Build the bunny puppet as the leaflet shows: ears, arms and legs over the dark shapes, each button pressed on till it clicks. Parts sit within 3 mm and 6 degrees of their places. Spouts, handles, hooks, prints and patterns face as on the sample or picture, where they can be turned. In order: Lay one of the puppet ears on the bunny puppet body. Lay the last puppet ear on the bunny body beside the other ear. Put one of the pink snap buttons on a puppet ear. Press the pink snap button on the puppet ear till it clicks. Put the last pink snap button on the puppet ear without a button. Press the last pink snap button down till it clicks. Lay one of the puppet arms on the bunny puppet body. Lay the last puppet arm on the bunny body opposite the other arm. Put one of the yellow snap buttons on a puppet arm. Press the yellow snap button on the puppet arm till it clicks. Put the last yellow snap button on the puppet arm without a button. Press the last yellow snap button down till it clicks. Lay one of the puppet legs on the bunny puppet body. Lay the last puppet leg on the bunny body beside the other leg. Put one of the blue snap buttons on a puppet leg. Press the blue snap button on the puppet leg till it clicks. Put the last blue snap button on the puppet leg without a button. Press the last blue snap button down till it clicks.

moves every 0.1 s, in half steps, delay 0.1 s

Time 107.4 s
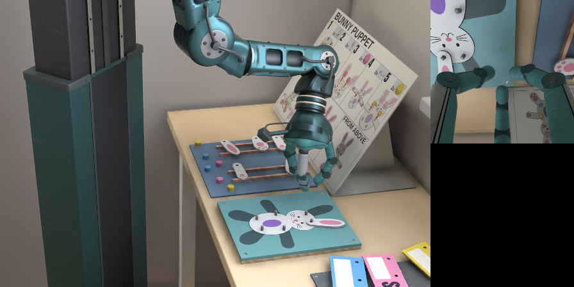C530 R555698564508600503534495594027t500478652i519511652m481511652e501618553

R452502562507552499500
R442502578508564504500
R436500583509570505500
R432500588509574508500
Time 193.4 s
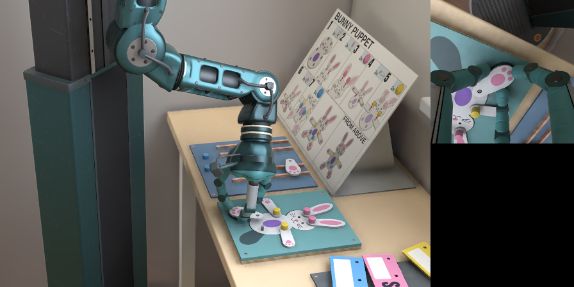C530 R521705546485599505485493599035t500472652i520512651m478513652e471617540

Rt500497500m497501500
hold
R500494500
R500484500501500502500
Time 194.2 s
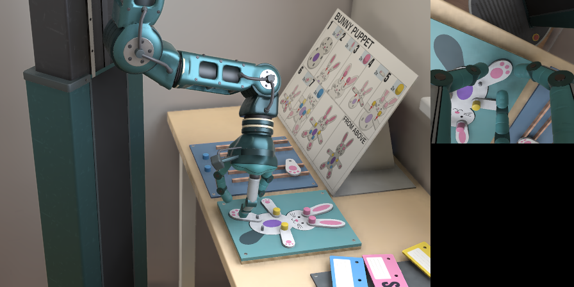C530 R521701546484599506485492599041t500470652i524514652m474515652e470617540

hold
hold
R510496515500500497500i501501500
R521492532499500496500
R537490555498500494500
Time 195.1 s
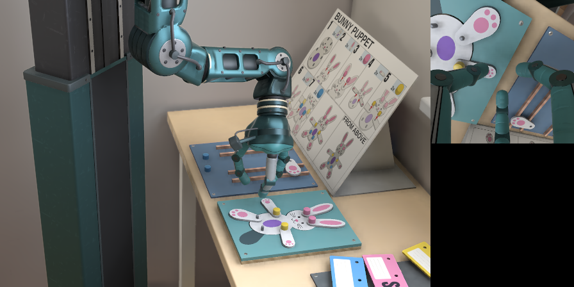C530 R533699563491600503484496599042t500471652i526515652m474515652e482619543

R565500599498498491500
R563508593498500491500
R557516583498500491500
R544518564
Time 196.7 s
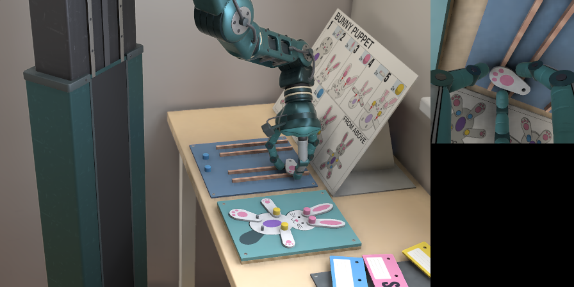C530 R551707591500600500482500598042t500471652i526515652m474515652e509613569

hold
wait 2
Rt500505500i496498500m504498500
hold
Rm504498500
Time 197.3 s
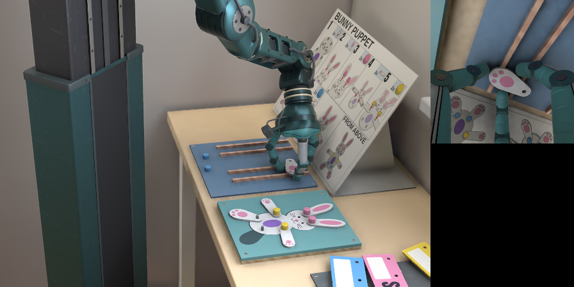C530 R551708591500600500482500598041t500471652i525515652m475514652e510613569

Rt500504500i496498500m504498500
Rt500502499i497498499m503498499
Rt500503499i496498498m504498498
R500492500
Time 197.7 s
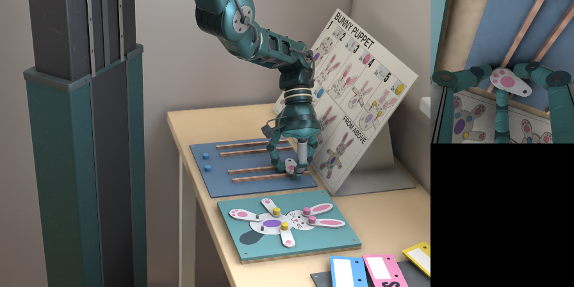C530 R551708591500600500482500598035t500475653i523513653m477513653e510613569

R500476500
R495466491500504500500
R490464475500510500500
R480472449500518500500
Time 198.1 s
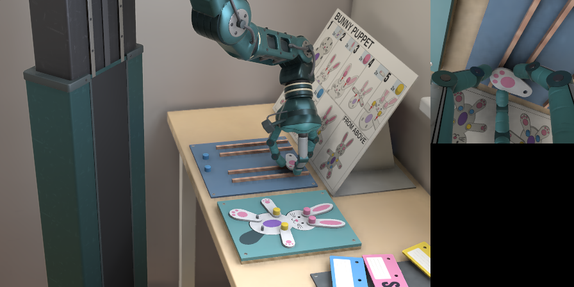C530 R551704590500600500483500598034t500475652i523513652m478513652e507614567

R468480423500528500500
R459490402500536500500
R455496390500542500500
R451500385500544500500
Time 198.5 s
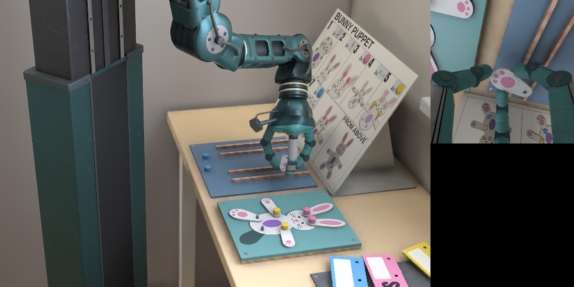C530 R545699576500600500501500600034t500475652i523513652m478513652e498618555

R451502382500544500500
R453502384500542500500
R453500384498542501500
R454504388497542500500
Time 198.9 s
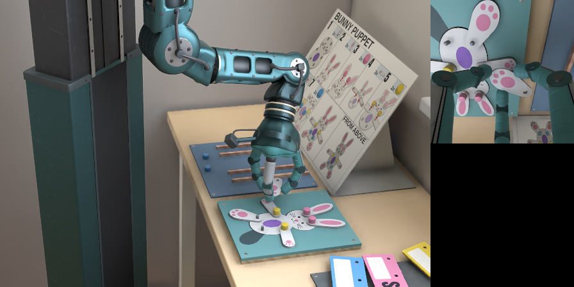C530 R536699552500600501532499595034t500475652i523513652m478513652e484619545

R456512394497540500500
R464516411497532500500
R474512433497524500500
R487508462497514500500
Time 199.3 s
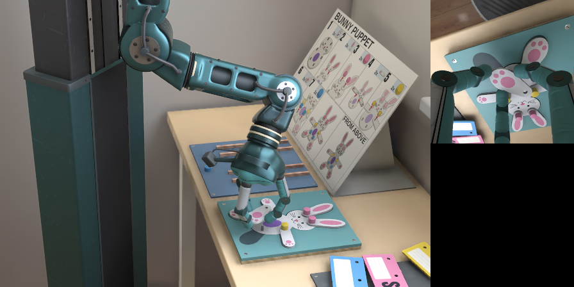C530 R526701531500600501556499583034t500475652i523513652m478513652e475618546

R495504484
R499502496
hold
R500500500500500500500
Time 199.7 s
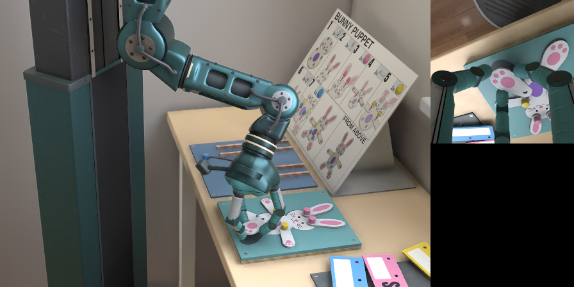C530 R524702526500600500561500579034t500475652i523513652m478513652e475618548

hold
hold
R503506500
R503512500500502500500
R501516502
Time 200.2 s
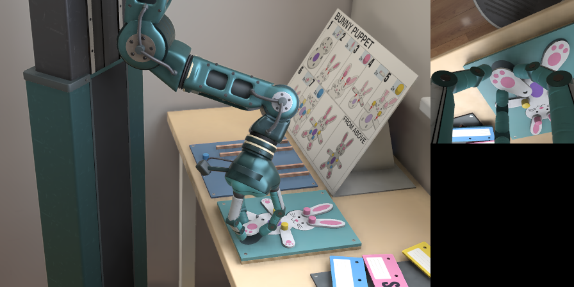C530 R525703526500600500561500579034t500475652i523513652m478513652e475618548

R500516500
R500512500
R500508500
R500504500
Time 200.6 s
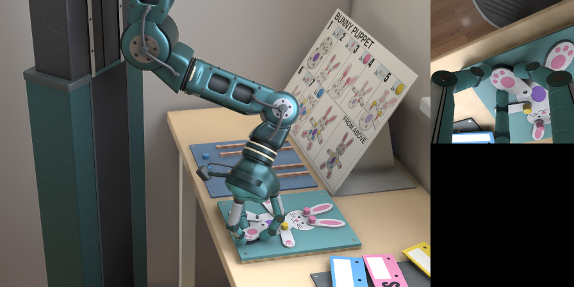C530 R525706526500600500562500578034t500475652i523513652m478513652e477619548

hold
hold
Rt500501500i498499500m502499500
Rt500499500i499500500m501500500
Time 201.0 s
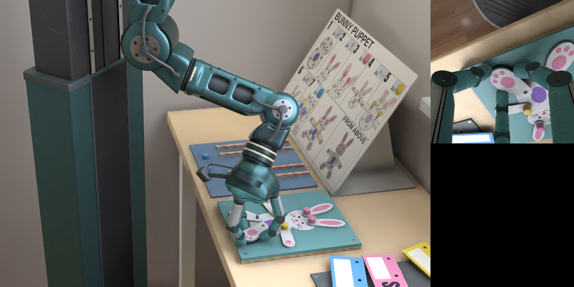C530 R525706526500600500562500578034t500475652i523513652m478513652e477619548

Ri501500500m499500500
Rt500498500i501501500m498501500
Rt500498500i502501500m498501500
Rt500498500
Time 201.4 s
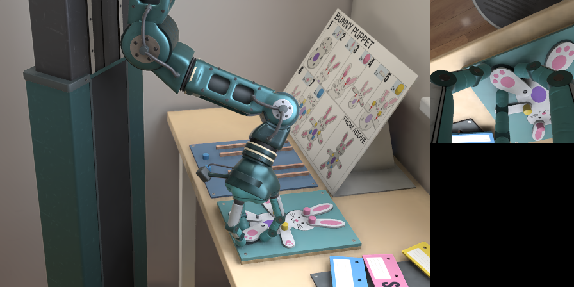C530 R525706526500600500562500578037t500474652i524514652m476514652e477619548

hold
hold
R500496500
R500488500
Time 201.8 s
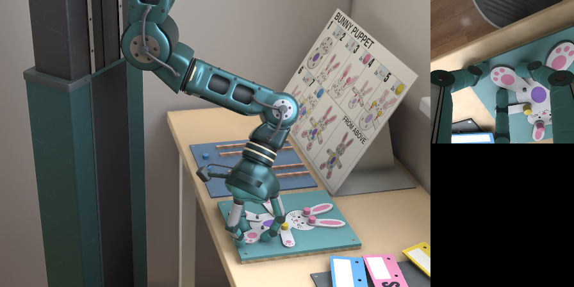C530 R525706526500600500562500578040t500472652i525514652m476514652e477619548

R500482500t500499500
R500478500
R500482500t500499500
hold
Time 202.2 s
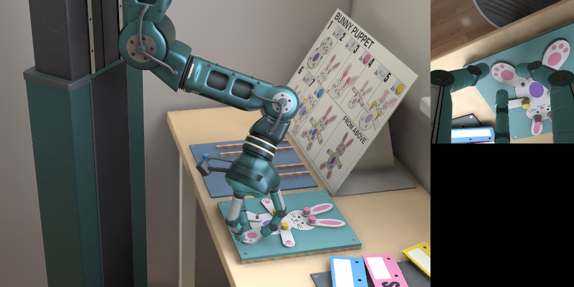C530 R525702526500600500562500578040t500471652i525514652m476514652e476618548

hold
R500500500
hold
R498496510500496500500t500506500i495497500m505497500
R492490525500488500500t500511500i491495500m510494500
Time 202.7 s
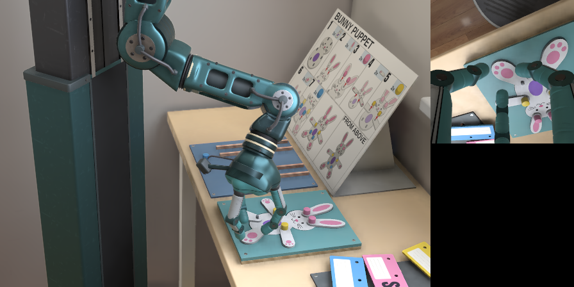C530 R525702526500600500562500578041t500471653i525514652m476514652e475618548

R485488551500474500500t500509500i492496500m507496500
R478490577500462500500t500504499i495497498m505497498
R469494595500452500500t500502500i499499500m502499500
R468498600501450502500t500501500i499500500m501499500
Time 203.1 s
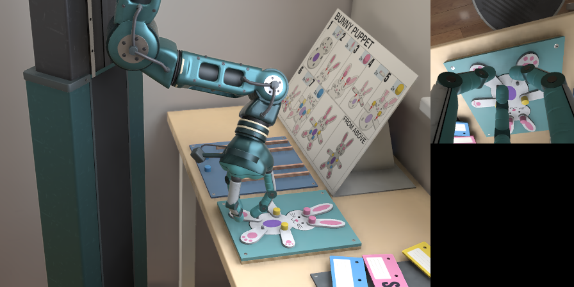C530 R521699538500600499545501589022t500481652i517510652m484509652e470617544

R468500600503450500500t500504499i496497499m505497499
R468500603503450500500t500502500i499499500m501499500
R466500604503448500500t500502499i499499499m502499499
R466500610501446502500t500499501i501501501m499500501
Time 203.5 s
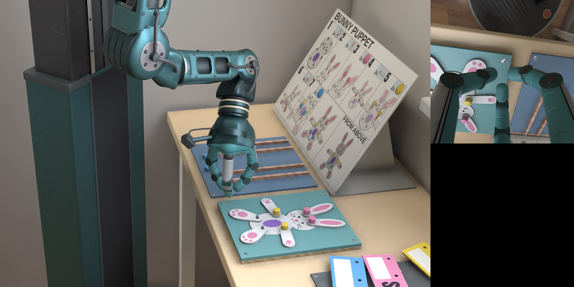C530 R514699559501600499510501599016t500483652i515509651m486508652e473617533

R463502617501444502500t500501500i499499500m501499500
R462508618501444502500t500503499i496498498m504497498
R464516609503448503500t500501500i500500501m500500501
R472518587503458503500t500499501i500500501
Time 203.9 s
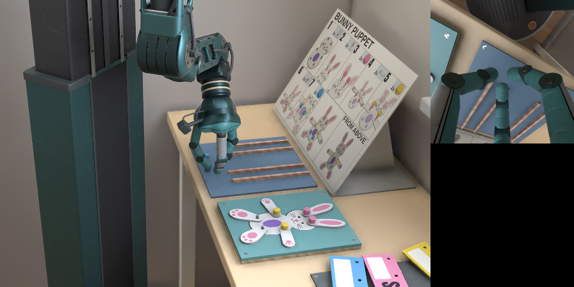C530 R507700582501600499472501596013t500485652i513508651m488507651e485619538

R481516559501472502500t500498501
R490508532501484502500m499501500
R497502513
R500500503
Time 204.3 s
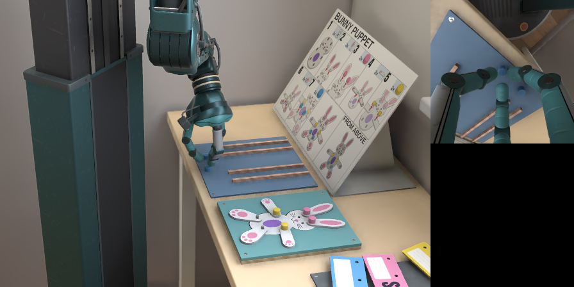C530 R503703592500600500455500589016t500483653i514508652m486508653e488619548

hold
hold
R500508500
R502518499
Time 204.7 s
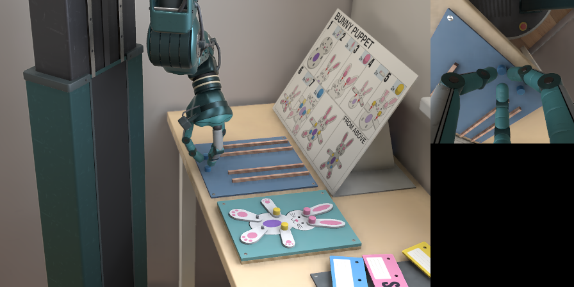C530 R503703593500600500455500589016t500483652i514508652m486508652e488619548

R502522499
R500520500
R500514500
R500510500
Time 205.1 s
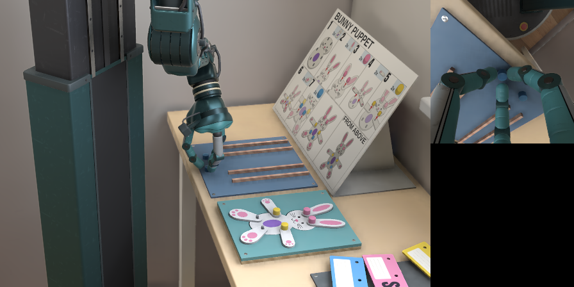C530 R504707592500600500455500589016t500483652i514508652m486508652e488619550

hold
hold
hold
R500500500t500505500i496498500m504498500
hold
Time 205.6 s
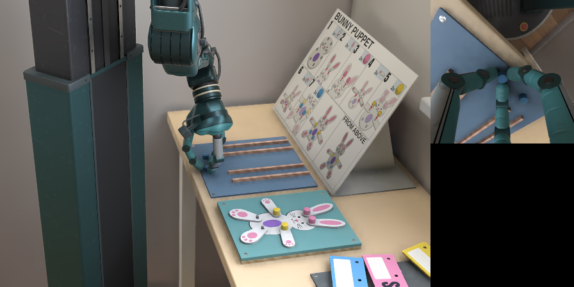C530 R504708592500600500455500589016t500483652i514508652m486508652e488619551

Rt500505500i496497500m504498500
Rt500501499i499499499m501499499
Rt500504498i495497497m505497497
Rt500505497i494496496m506497496
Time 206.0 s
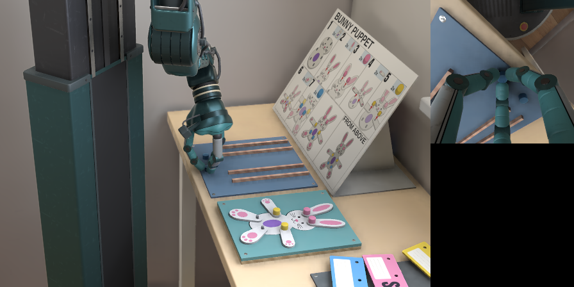C530 R504708592500600500455500589011t500487653i512507653m488507653e488619550

R500494500m506497497
R500480500
R502468493
R509462480
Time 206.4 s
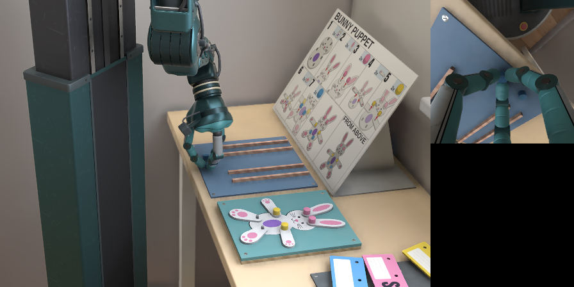C530 R504705592500600500455500589009t500487652i512507652m489506652e488619550

R520466458
R534478431
R545488410
R552496396
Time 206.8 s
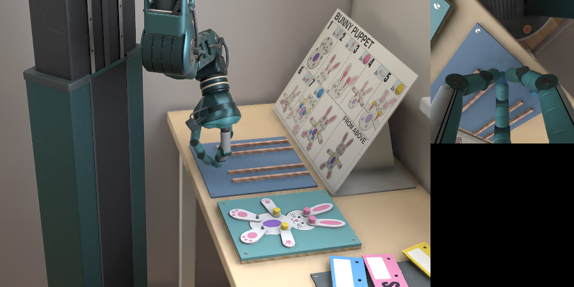C530 R508700585499600500455500589009t500487652i512507652m489507652e486619540

R557498392
R557500389
R555502394
R552506399
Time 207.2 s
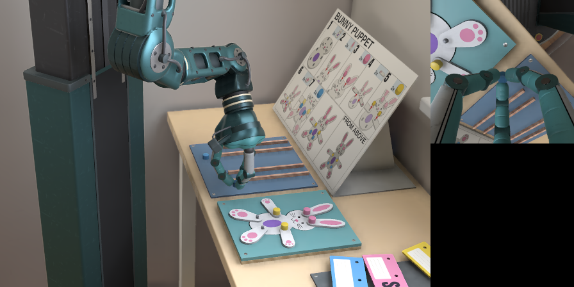C530 R520699560498600501455499589009t500487652i512507652m489507652e475617530

R546506411
R534504431
R522502457
R512500480
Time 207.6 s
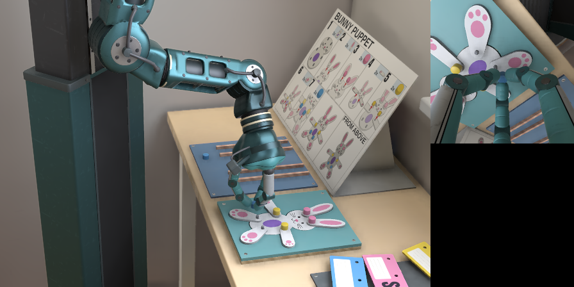C530 R528700544499600501455499589009t500487652i512507652m489507652e465616537

hold
hold
R500502500499500498500
hold
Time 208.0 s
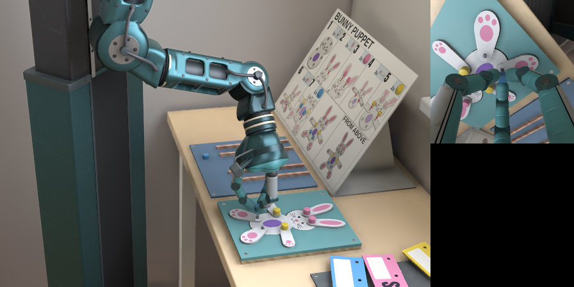C530 R529700542500600500455500589009t500487652i512507652m489507652e464616538

R500500500
R500502500
R500508500
R501516502
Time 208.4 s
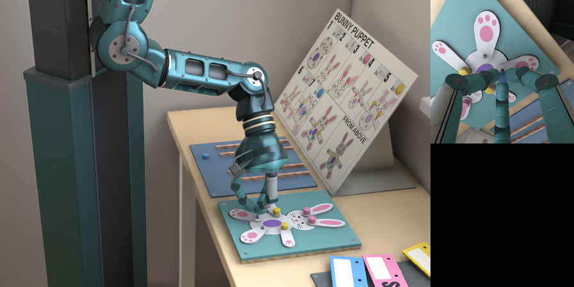C530 R529700542500600500455500589009t500487652i512507652m489507652e464616538

R501518502
R500516500
R500512500
R500508500
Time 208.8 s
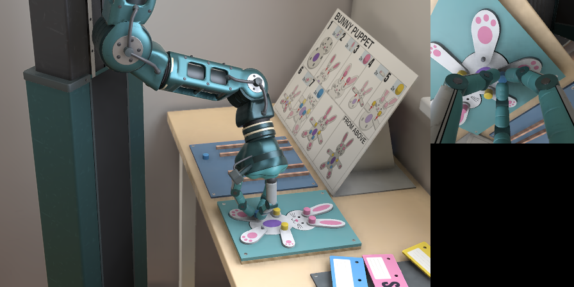C530 R529704542500600500455500589009t500487652i512507652m489507652e466616538

hold
hold
Rt500503499i495497498m504498498
Rt500501499i498499499m502499499
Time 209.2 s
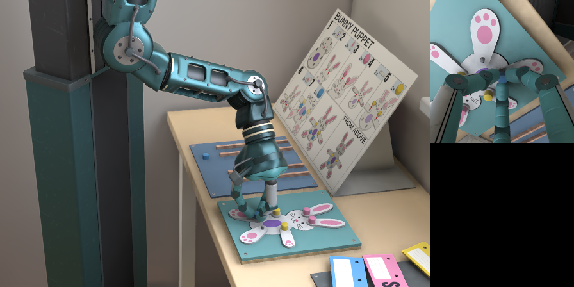C530 R529704542500600500455500589009t500487652i512507652m489507652e466616539

Rt500499500i501500500m499500500
Rt500499500
Rt500498500i502501500m498501500
Rt500498500i502501500m498501500
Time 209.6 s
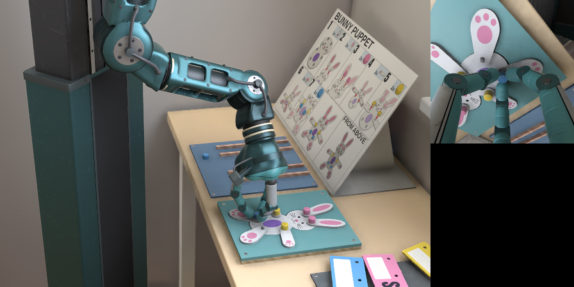C530 R529704542500600500455500589012t500486652i513507652m488507652e466616539

Rt500497500i503501500m498501500
Rm498501500
Rt500498500
R500494500
R500484500
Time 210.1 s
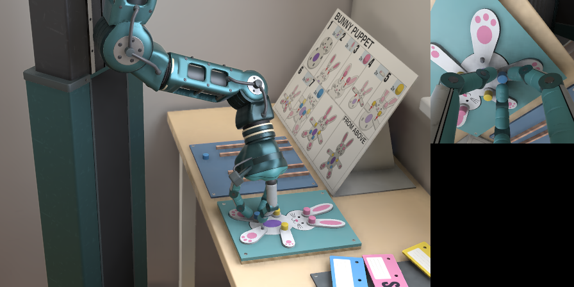C530 R529704542500600500455500589018t500483652i515509652m485508652e466616539

R500482500
R498486501
hold
R500498500m499500500
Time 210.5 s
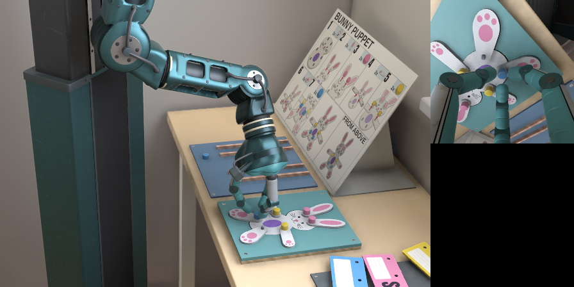C530 R529702543500600500455500589019t500482652i515509652m485509652e465616538

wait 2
Rt500501500i499499500m501499500
Rt500505500i496498500m504498500
hold
Rt500505500i496497500m504498500
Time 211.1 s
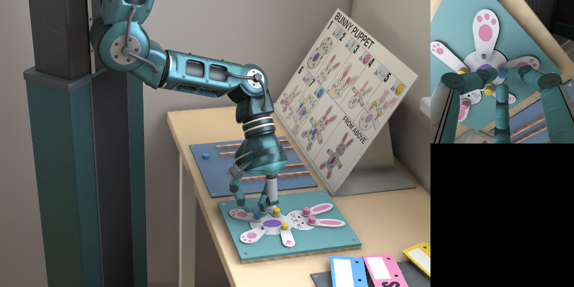C530 R529701543500600500455500589015t500485652i514508653m486508652e465616538

Rt500505500i495497500m504498500
Rt500505500m504498500
Rt500505500i495497500m504498500
Rt500505500i495497500m504498500
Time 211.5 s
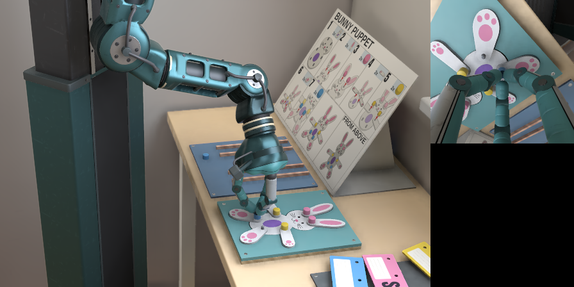C530 R529701543500600500455500589004t500491652i509505653m490505652e465616538

Rt500504500i495497500m504498500
R500502500t500502500i498499499
R500508500t500506497i493496496m506497497
R500512500m506496497
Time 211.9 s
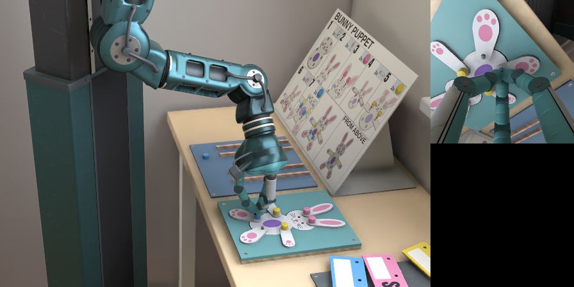C530 R529702543500600500455500589000t500492654i507504654m492504654e465616538

R500516500i493496496
R500518500t500515492i481489488m517490489
R500522500t500526483i468481473m531482474
R500522500t500534473i459477458m539477459
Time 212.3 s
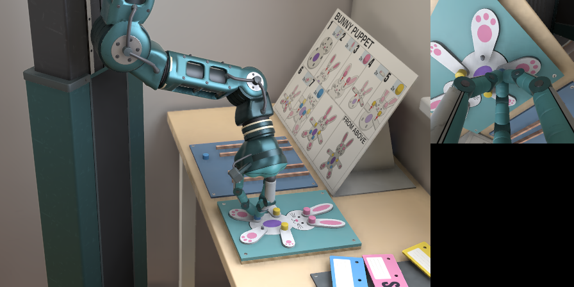C530 R529703543500600500455500589000t500493653i507504653m493504653e466616538

hold
R500514500
R500502500
R499500498
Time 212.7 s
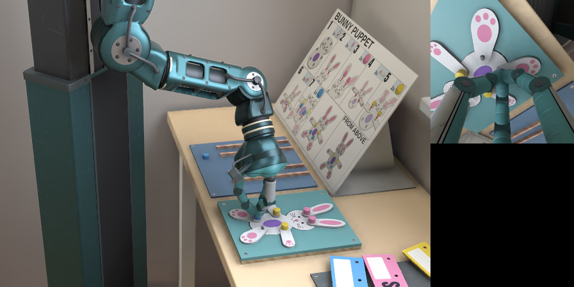C530 R529703543500600500455500589000t500494653i507504653m493504653e466616538

R499500498
Rt500531477i462478463m536479464
Rm537479464
Rt500526482i467481471m531482472
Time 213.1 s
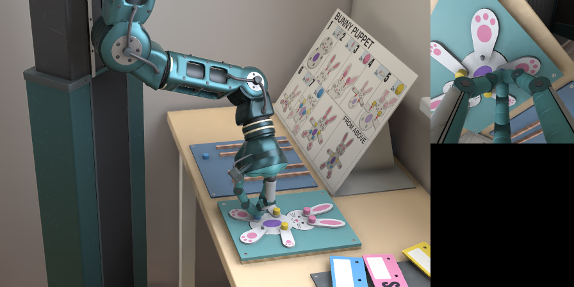C530 R529703543500600500455500589000t500494653i507504653m493504653e465616538

Rt500525483i468482473m530482474
hold
R500500500
hold
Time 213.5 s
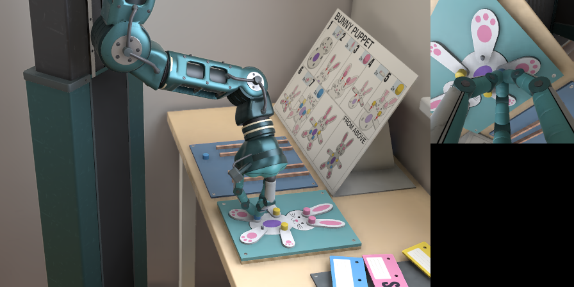C530 R529703543500600500455500589000t500494653i507504653m493504653e465616538

Rt500520487i474485479m525486480
Rt500505495i490494492m510494492
Rt500492499i505503498m496503498
Rt500490500i508505500m492504500
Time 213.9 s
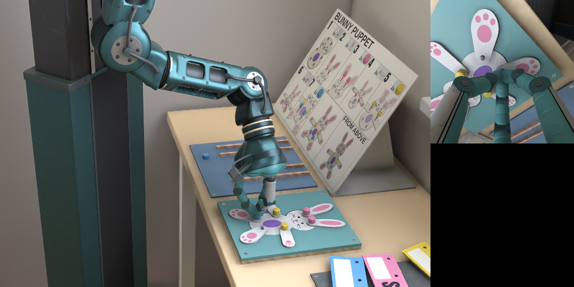C530 R529703543500600500455500589000t500493652i507504653m493504652e465616538

Rt500491501
Ri505503501
hold
hold
R500492500
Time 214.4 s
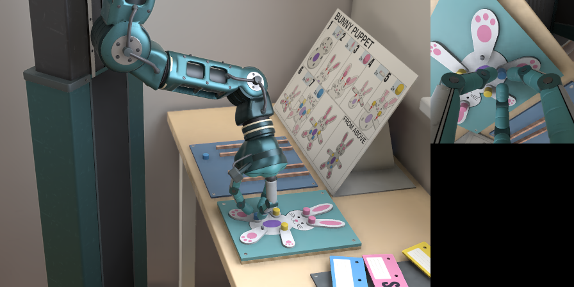C530 R529703543500600500455500589016t500484653i514508652m486508653e465616538

R500482500
R494480512
R488488530
R478496559
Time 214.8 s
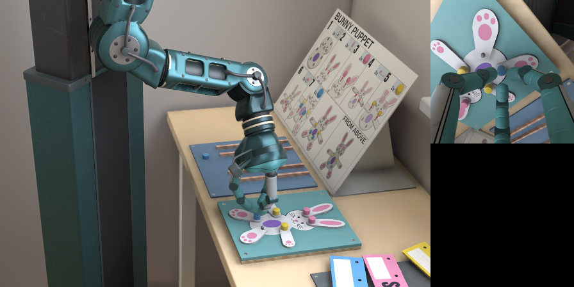C530 R528700543500600500455500589016t500483653i514508652m486508653e464616537

R469498582
R458498601
R453500610
R452500616
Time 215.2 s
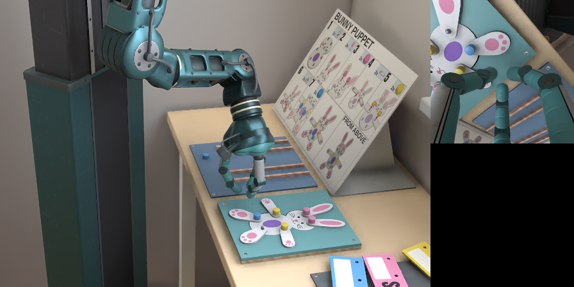C530 R522699558501600499455501589016t500483653i514508652m486508653e472616530

R451500617
R451500617
R451502617
R454508612
